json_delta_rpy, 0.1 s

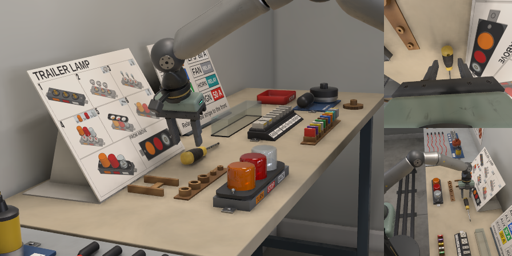R 135 -635 62, -34 0 -94, 1 -100 0, 48. Camera 1404 18 425, -87 -44 -23, -44 90 -4

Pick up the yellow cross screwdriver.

{}
